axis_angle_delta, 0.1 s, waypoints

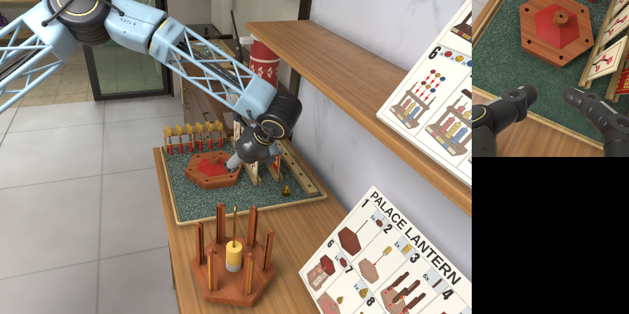R 777 -249 951, 17 54 -83, 99 -11 13, 29, tips 0 -27 176, 30 124 157, 0 25 178, -30 122 159. Base. Camera 174 -806 1533, 59 57 -57, 71 -70 3

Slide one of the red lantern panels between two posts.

position: 6.5 -1.1 0.1; rotation: 0.43 -0.20 -0.88 12.3; gripper: 3.0; thumb: 0.0 0.0 0.0; index: 0.0 0.0 0.0; middle: 0.0 0.0 -0.1; ring: 0.0 0.3 -0.3
base: 0.0 0.0 0.0
